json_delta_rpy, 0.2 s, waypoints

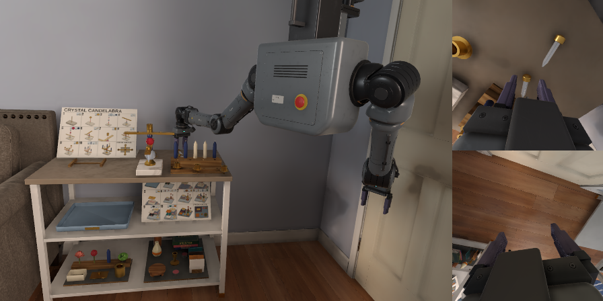R 533 -33 669, 0 0 -100, 0 -100 0, 94. L 13 889 803, -1 10 -99, 100 9 0, 44. Base. Camera -795 -637 1225, 58 78 -24, 81 -59 5

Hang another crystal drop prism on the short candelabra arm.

{"right": {"position": {"x": -0.1, "y": -0.2, "z": -0.2}}, "left": {"position": {"x": 0.0, "y": 0.0, "z": -5.0}}, "base": {"forward": -0.2, "left": 0.1, "turn_left": 0.0}}
